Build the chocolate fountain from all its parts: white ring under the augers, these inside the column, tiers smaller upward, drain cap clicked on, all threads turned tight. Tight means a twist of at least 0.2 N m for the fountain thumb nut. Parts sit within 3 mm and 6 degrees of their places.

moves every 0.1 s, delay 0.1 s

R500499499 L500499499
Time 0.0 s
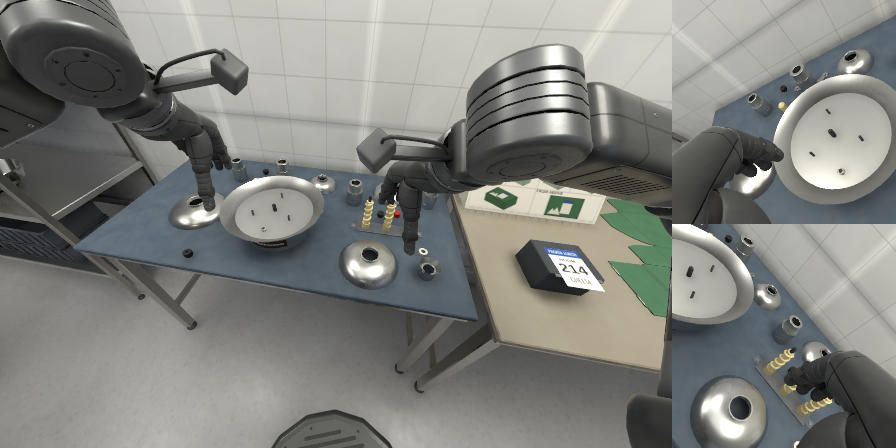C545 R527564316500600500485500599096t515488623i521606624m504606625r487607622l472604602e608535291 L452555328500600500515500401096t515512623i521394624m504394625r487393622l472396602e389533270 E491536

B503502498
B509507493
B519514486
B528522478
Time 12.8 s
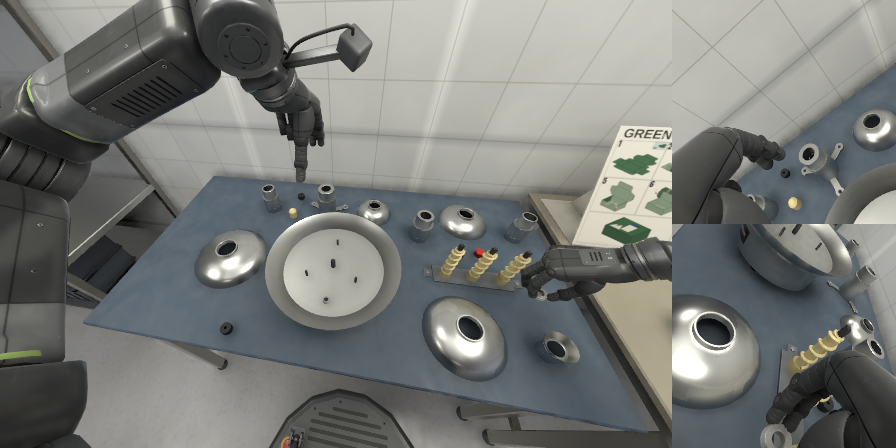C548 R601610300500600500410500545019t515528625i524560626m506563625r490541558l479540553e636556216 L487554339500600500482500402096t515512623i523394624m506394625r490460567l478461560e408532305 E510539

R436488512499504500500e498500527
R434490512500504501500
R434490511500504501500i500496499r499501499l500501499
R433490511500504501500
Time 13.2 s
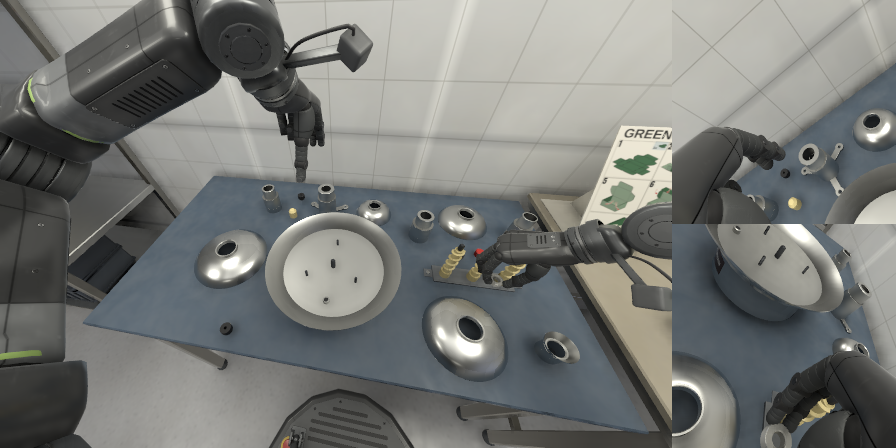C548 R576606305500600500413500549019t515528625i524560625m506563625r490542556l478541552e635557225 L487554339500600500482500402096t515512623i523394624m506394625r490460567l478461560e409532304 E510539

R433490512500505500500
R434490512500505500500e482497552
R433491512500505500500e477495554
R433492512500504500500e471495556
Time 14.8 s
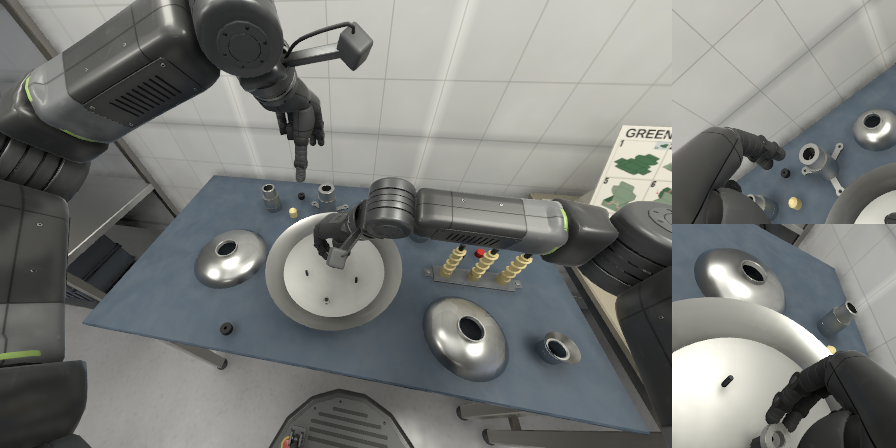C548 R496606321500600499423501564018t515528625i524560625m507563625r490543556l478542551e592558286 L487554339500600500482500402096t515512623i523394624m506394625r490460567l478461560e409532304 E510539

hold
R500499498
R499500498
R498502498t502512497
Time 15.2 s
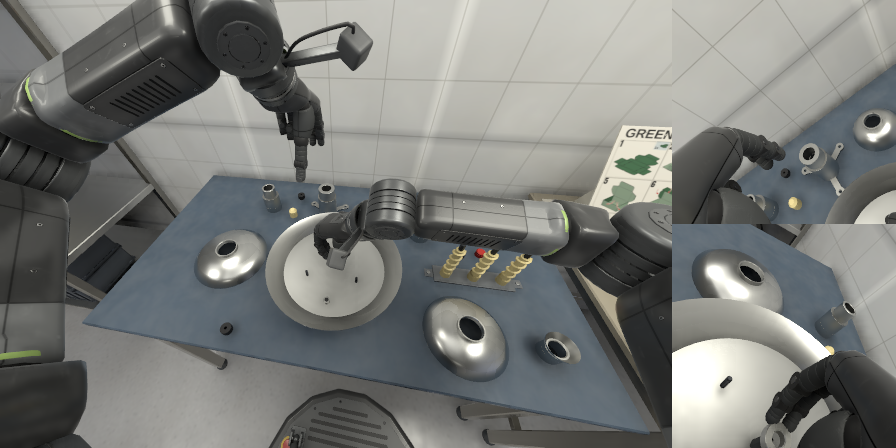C548 R496606320500600500424500565018t515528625i524560625m507563625r490543556l478542551e592558286 L487554339500600500482500402096t515512623i523394624m506394625r490460567l478461560e409532304 E510539

R499504498
R500504498
R501504499
R501504499
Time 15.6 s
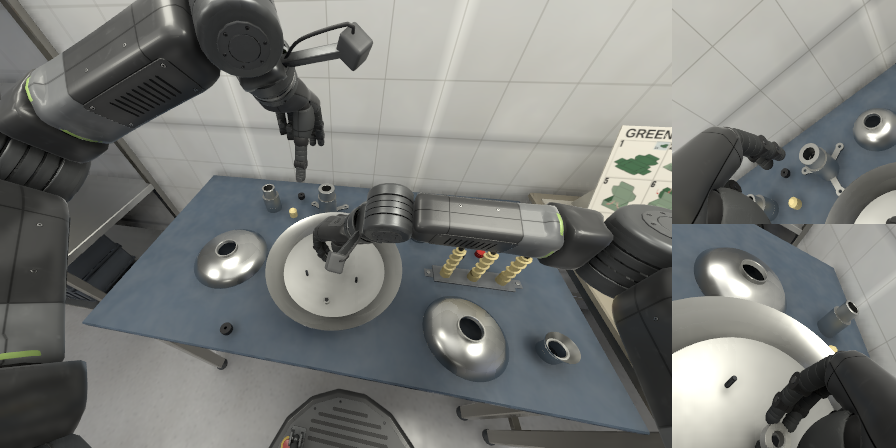C548 R496608320500600500424500565018t516528625i524560625m507563625r490543556l478542551e591559286 L487554339500600500482500402096t515512623i523394624m506394625r490460567l478461560e409532304 E510539

R500504499
R500504499
R500504499
R501504499
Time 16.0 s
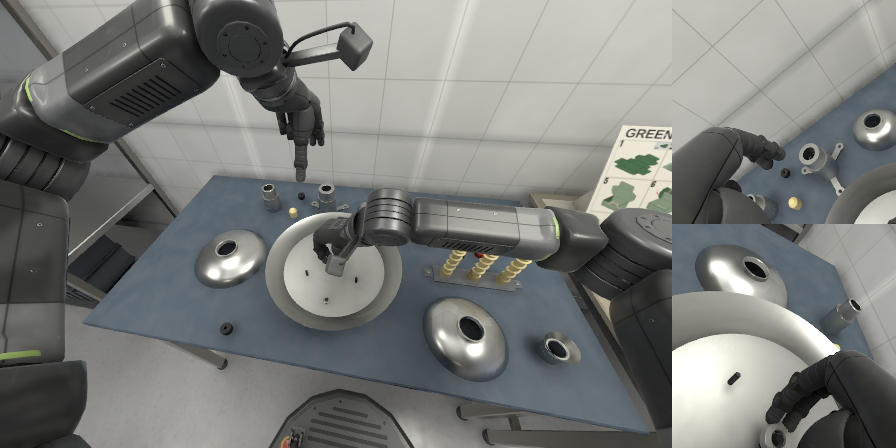C548 R495610320500600500424500565018t516528625i524560625m507563625r490543556l478542551e591561286 L487554339500600500482500402096t515512623i523394624m506394625r490460567l478461560e409532304 E510539

R501504499
R501505499
R500505499
R500504499
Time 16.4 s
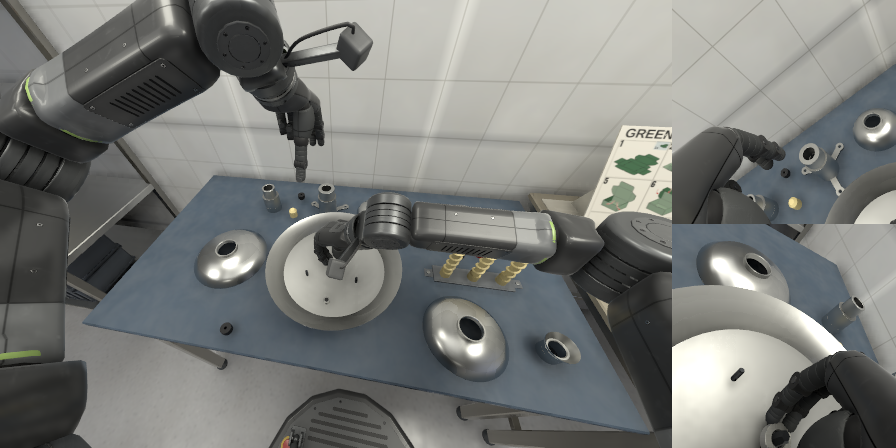C548 R496613320500600500424500565018t516528625i524560625m507563625r490543556l478542551e591562286 L487554339500600500482500402096t515512623i523394624m506394625r490460567l478461560e409532304 E510539

R500504499
R501504499
hold
R501499499
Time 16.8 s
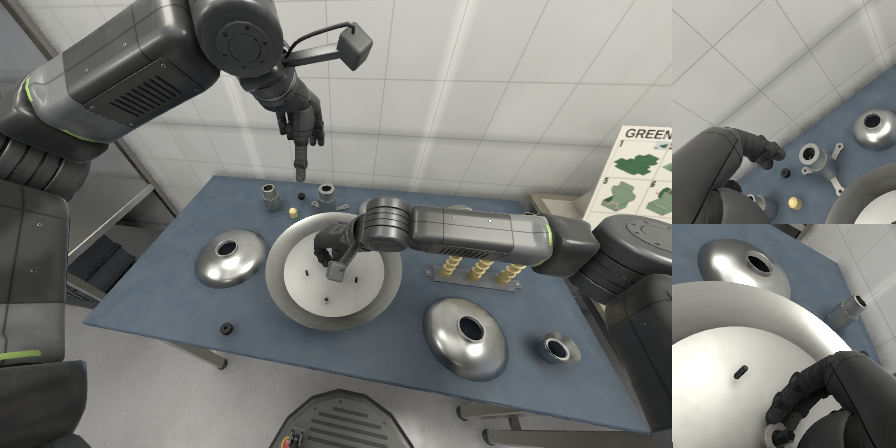C548 R495614320500600500424500564018t516528625i524560625m507563625r490543556l478542551e591563286 L487554339500600500482500402096t515512623i523394624m506394625r490460567l478461560e409532304 E510539

hold
hold
hold
hold
hold
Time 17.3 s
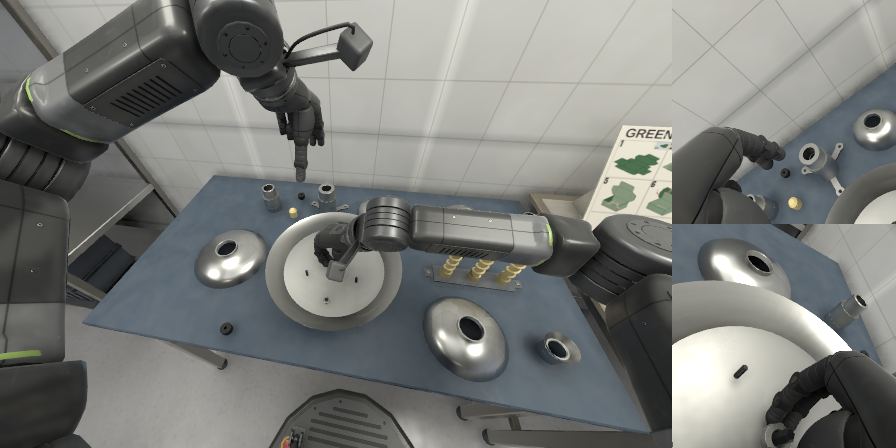C548 R496614320500600500424500565018t516529625i524560625m507563625r490543556l478542551e591563286 L487554339500600500482500402096t515512623i523394624m506394625r490460567l478461560e409532304 E510539

Rt501507498i499497499m499496498 L501494503500502500500t500496501i501507501m500504500
R500498499t500501500i500499500m500499500 L501493509500504500500t500490501i501513501m500510500
R500497499t500499500i500501500m500501500 L502504518500509500500t500489501i500514501m500512500
R500495499t500499500i500502500m501502500 L502521527500513500500t500487500i500512500m500512500
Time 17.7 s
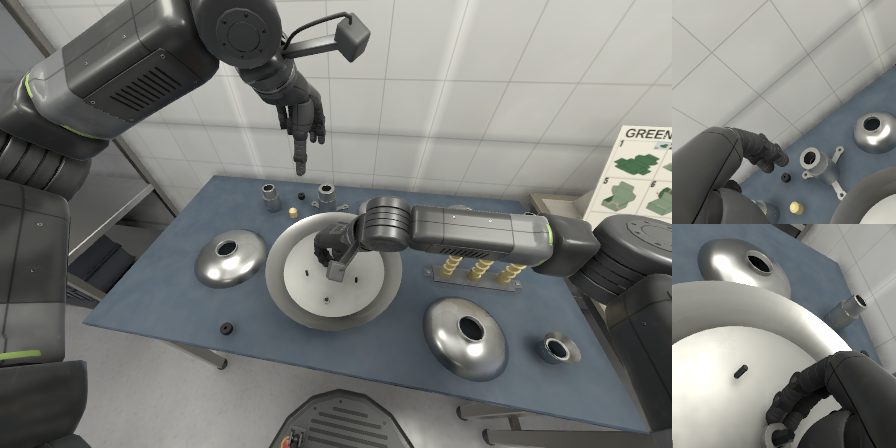C548 R496614320500600500424500565020t516527625i524561625m506563626r490543556l478542551e591563286 L487552341500600500479500402088t515505624i524405626m506401625r490460567l478461560e409532304 E510539

R501485500t500499500i500502500m500502500 L502538537500517500500t500488500i500510500m500512500
R503474500500499500500t500498500i500503500m500503500 L502547544501520500500t500494500i500504500m500510500
R511471501500498500500t500494500i500508500m500506500r500499502l500499502 L503552548501522500500t500494500i500503500m500505500
R523475503500497500500t500496500r500497504l501498503 L503552549501523499500t500496500m500501500r500500499e506530506
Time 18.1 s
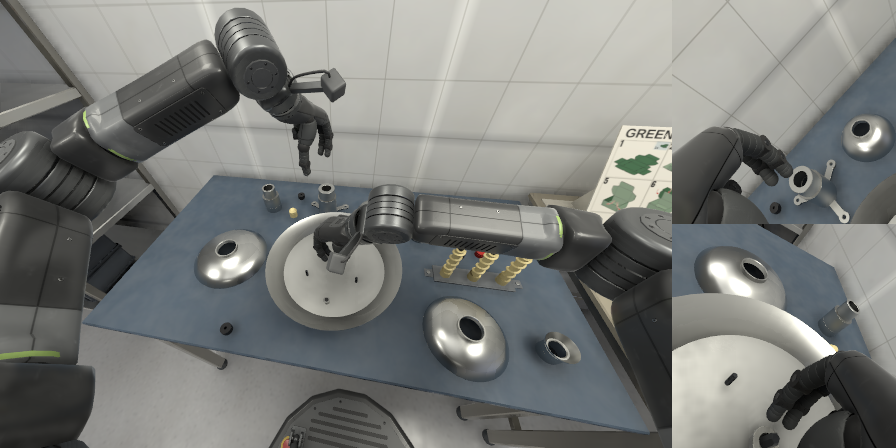C548 R496607320500600500423500564025t516525625i524564625m507566626r490543556l478542551e592560286 L488568357500600499455499411064t515493624i524415626m506415625r490460567l478461560e408542306 E510539

R541484507500495500500t500498500r500498507l501498505 L504552549501523499500t500487499i499507499m500504499r500500498l501500498
R555489511500492500500i499502500l500499503 L504551549501523499500t500498500i500501500m500501500r500500499l501500500
R565493512499491500500r500500504l500500502 L504551546501522500500t500502500i500499500m500501500
R569493513500490500500t499501500l500500502e539499467 L504548542501520500500r500500501l500500501
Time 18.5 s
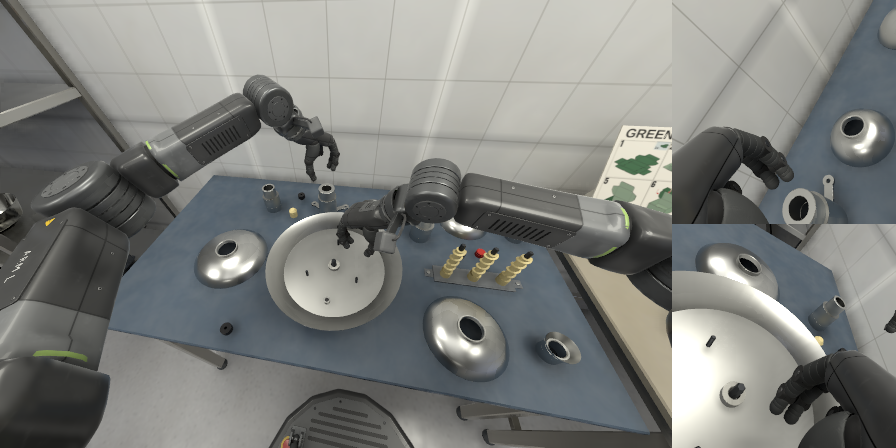C548 R513601324500600500418500557034t516522625i524570625m507571626r490541563l478539556e603557279 L489589377500600499430499429053t515486624i523419625m506417625r490460565l479461559e413554309 E510539

R570493513500490500500r500500502 L503540530501514500500
R569492514500490500500r500500502l501500502 L502529516501508499500
R568493513500490499500l501500502 L500515506
R568494513500490499500
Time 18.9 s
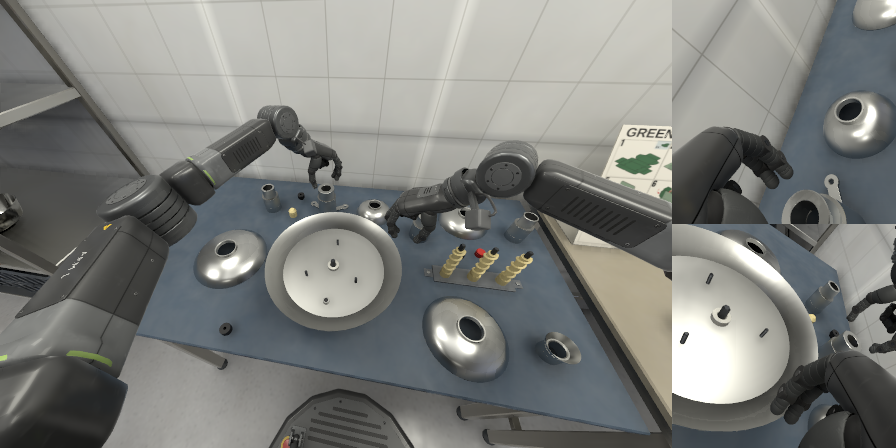C548 R541599329499600500411500546033t515523625i523570625m507571626r490541565l478539558e616557266 L490604388500600499418500442058t515490624i524417625m506417625r490460566l479461559e424562312 E510539

R566497513500490499500e511502485 L500499499501500500500
R565503513500490500500e507502490
R561517512500491499500
R558530511500491499500
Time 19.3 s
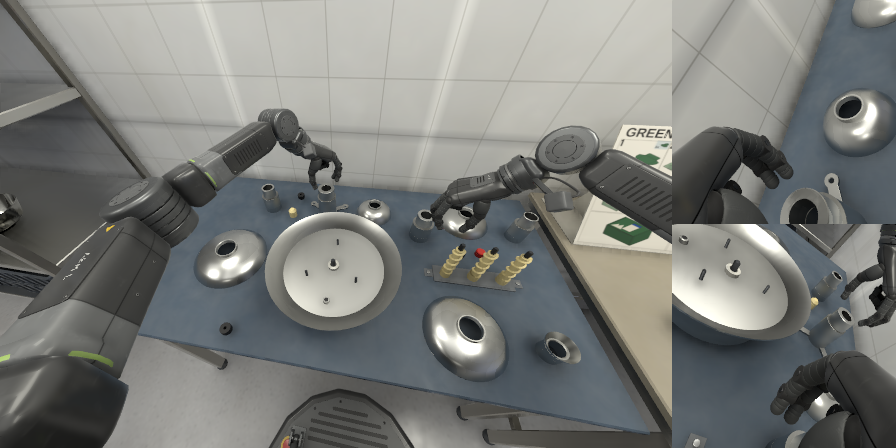C548 R568599335499600499406500534033t515523625i523570625m507571626r490541566l479539559e622558259 L490605388500600500418500442058t515490624i524417625m506417625r490460566l479461559e425563312 E510539

R555538511500492499500
R555540511501492499500
R551539510501492499500
R547538509501493499500
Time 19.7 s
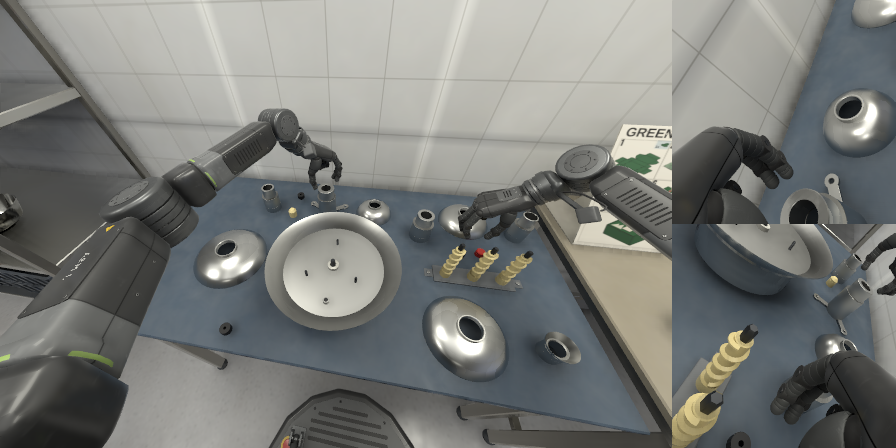C548 R590614339500600500403500523033t515523625i523570625m507571626r490541566l479539559e620564260 L490605388500600500418500442058t515490624i524417625m506417625r490460566l479461559e425563312 E510539

R533532507500495499500
R518525503500497499500e486506515
R506513501
R502504499
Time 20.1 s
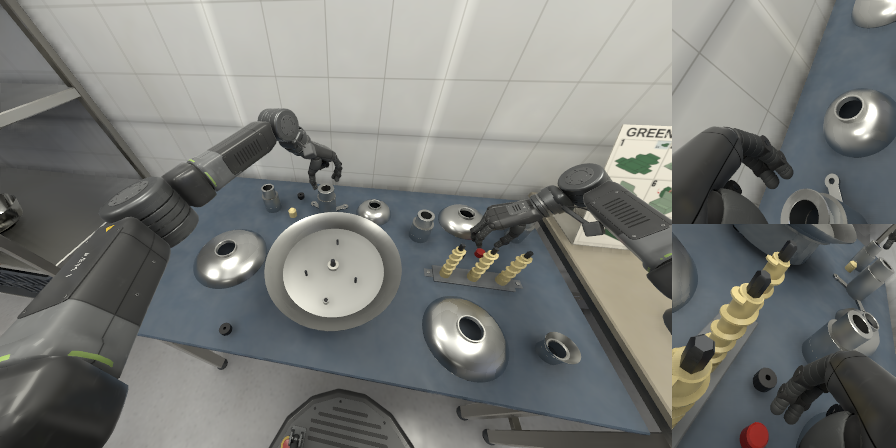C548 R602627341500600499401500517033t515523625i523570625m507571626r490541566l479539559e615569266 L490605388500600500418500442058t515490624i524417625m506417625r490460566l479461559e425563312 E510539

hold
hold
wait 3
L499497498
hold
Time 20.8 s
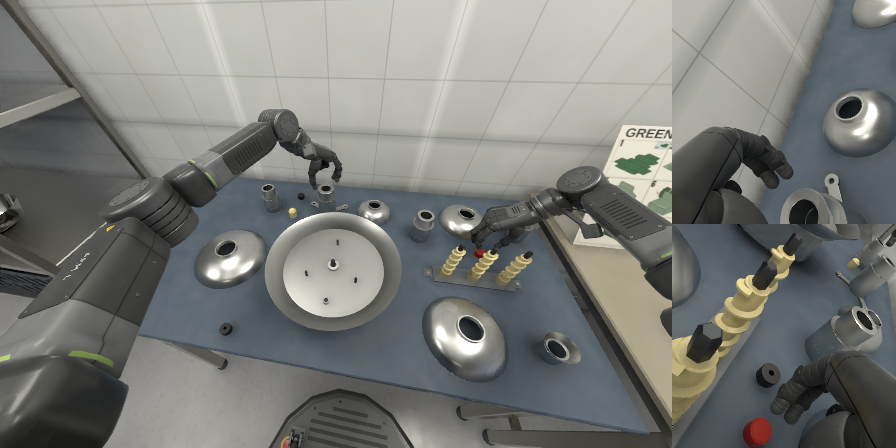C548 R602627341500600500401500517033t515523625i523570625m507571626r490541566l479539559e614569266 L490605388500600500418500442058t515490624i524417625m506417625r490460566l479461559e425563312 E510539

hold
hold
L499509500
L499520500
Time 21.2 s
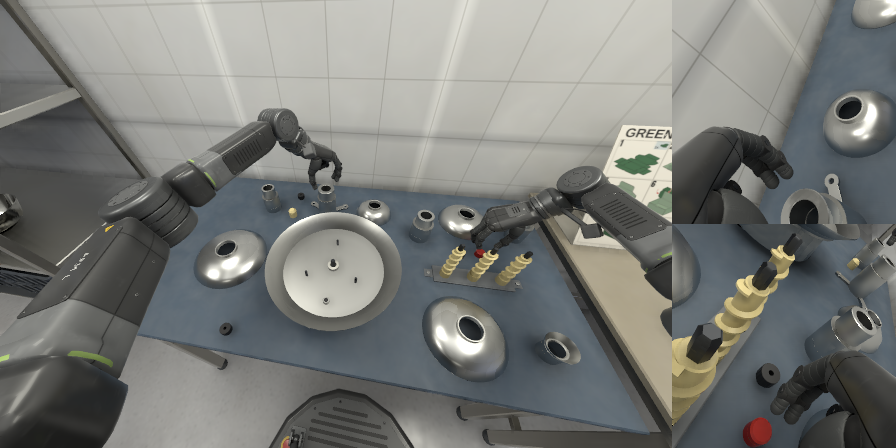C548 R602627341500600500401500517033t515523625i523570625m507571626r490541566l479539559e614569266 L490605388500600500418500442058t515490624i524417625m506417625r490460566l479461559e424563312 E510539

L499526499
L499523499
L499513499
L499505499
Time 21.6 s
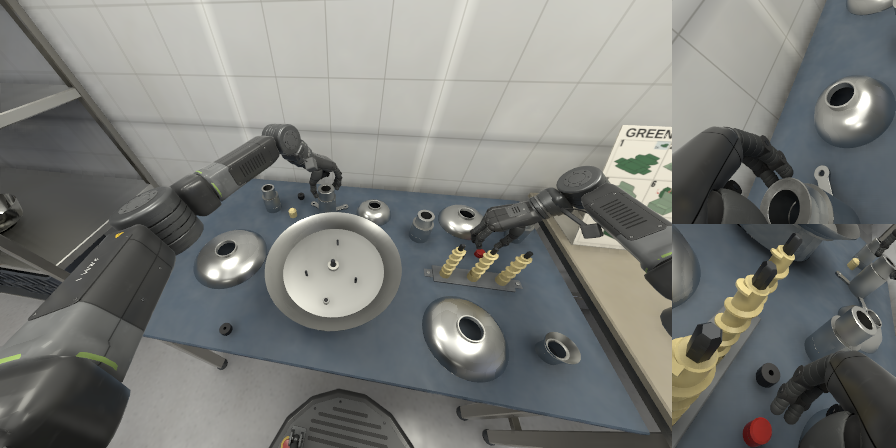C548 R602627341500600500401500517033t515523625i523570625m507571626r490541566l479539559e614569266 L490614388500600500418500442058t515490624i524417625m506417625r490460566l479461559e425567311 E510539

hold
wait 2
Lt500494500i500505500m500505500
hold
Li500505500m500505500
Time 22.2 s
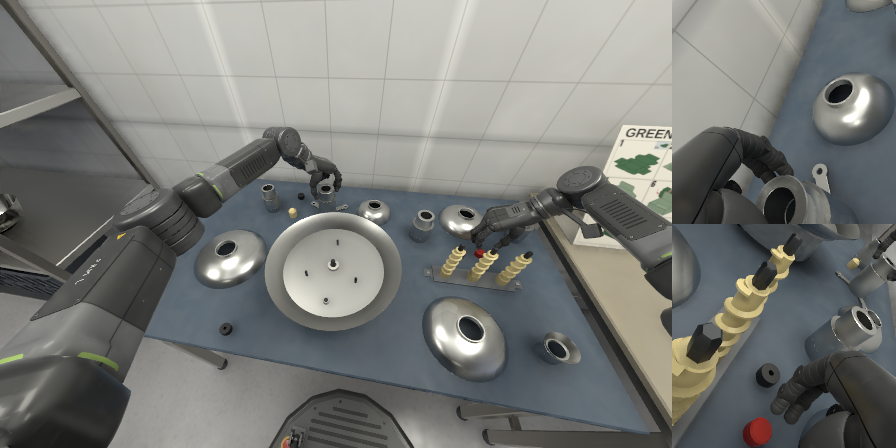C548 R602627341500600500401500517033t515523625i523570625m507571626r490541566l479539559e614569266 L490615388500600500418500442053t515487624i524419625m506419625r490460566l479461559e425568311 E510539

Lt500496500i500505500m500505500
Lt500496500i500505500m500505500
Lt500501500i500501500m501500500
Lt500492499i500503499m500503499r500500499l500500499
Lt501483497i499507499m500506498r500500497l500500497
Lt501477495i499510498m500510497l501500497
